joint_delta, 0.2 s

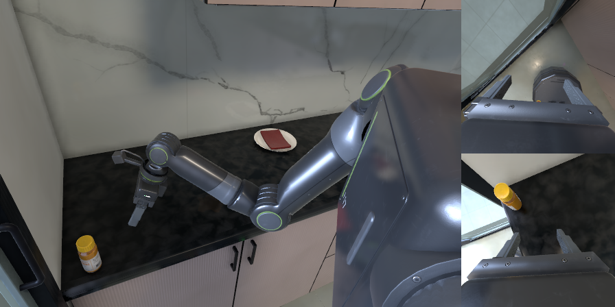R joints 27 -4 90 7 -94 -19, 603 -124 946, 35 20 -91, 48 -88 -1, 77. L joints 5 1 85 1 -90 1, 425 235 754, 0 0 -100, 0 -100 0, 110. Torso joints 828. Camera 227 294 1512, 24 -78 -57, -94 -34 8

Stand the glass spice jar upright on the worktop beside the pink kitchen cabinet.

R543457431479528464500 L500500500500500500500
